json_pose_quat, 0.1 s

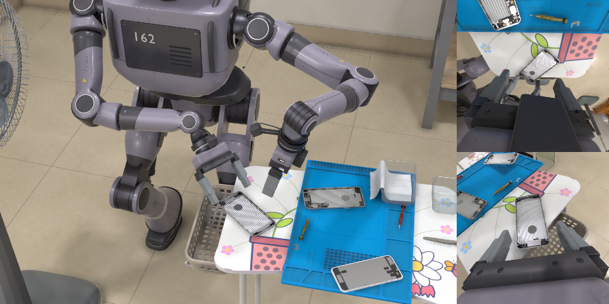R 368 250 42, 47 62 -63, 80 -60 0, 94. L 385 375 135, -3 -26 -97, 99 -12 0, 94. Camera 1627 639 1293, -73 -23 -65, -28 96 -2
{"right": {"position": [0.368, 0.250, 0.042], "rotation": [0.194, -0.807, -0.403, -0.386], "gripper": 0.094}, "left": {"position": [0.385, 0.375, 0.135], "rotation": [0.087, 0.743, 0.656, -0.098], "gripper": 0.094}}

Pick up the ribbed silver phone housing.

{"right": {"position": [0.363, 0.252, 0.030], "rotation": [0.194, -0.807, -0.404, -0.385]}, "left": {"position": [0.386, 0.375, 0.135]}}
